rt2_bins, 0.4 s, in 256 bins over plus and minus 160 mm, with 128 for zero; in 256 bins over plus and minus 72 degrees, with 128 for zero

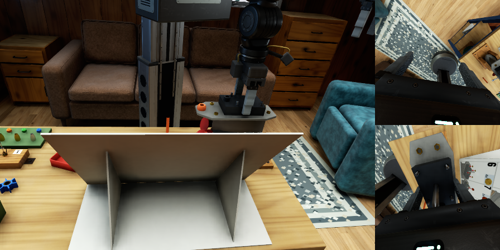R 532 -153 191, 0 0 -100, 86 -51 0, 70. L 608 281 369, 0 0 -100, 0 -100 0, 110. Base. Camera 899 -651 484, -64 55 -54, 60 79 8

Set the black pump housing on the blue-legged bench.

0 128 128 152 128 128 128 116 128 128 128 128 128 128 0 128 128 128
